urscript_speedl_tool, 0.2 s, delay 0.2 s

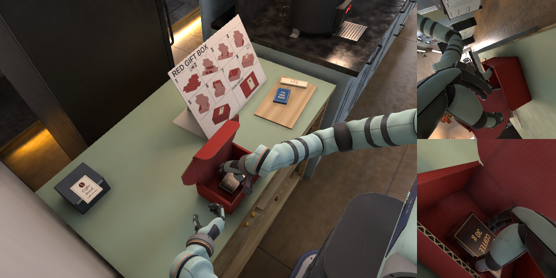R 17 838 492, 1 100 0, -80 1 60, 53, tips 13 6 104, 18 71 105, 4 72 105. L -66 739 334, -41 48 78, -89 -1 -46, 35, tips 12 -16 104, 18 -63 105, 3 -63 106. Base. Camera 853, -6 78 62, 100 7 0

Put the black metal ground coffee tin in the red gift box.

speedl(in_tool([0.000, 0.000, 0.000, 0.00, 0.00, 0.00]), a=5) # right
rq_move(56) # right
set_thumb([0.000, -0.020, 0.000]) # right
set_index([0.000, 0.023, 0.000]) # right
set_middle([0.000, 0.022, -0.001]) # right
speedl(in_tool([0.000, 0.000, 0.000, 0.00, 0.00, 0.00]), a=5) # left
rq_move(145) # left
set_thumb([0.000, 0.000, 0.000]) # left
set_index([0.000, 0.000, 0.000]) # left
set_middle([0.000, 0.000, 0.000]) # left
set_base([0.000, 0.000, 0.00])
